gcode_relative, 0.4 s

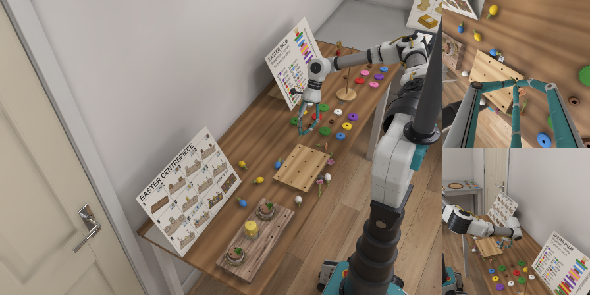R 468 -343 85, 0 47 -88, -9 -88 -47, 4, tips 0 -12 198, 6 4 199, -6 3 199. Base. Camera -103 916 1388, 45 -55 -70, -83 -55 -10

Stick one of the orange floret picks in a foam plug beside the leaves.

G91 G1 X-6.0 Y78.7 Z55.9 A-2.0 B9.8 C-12.1 S0.0
M100 (middle) 1.1 0.8 0.0
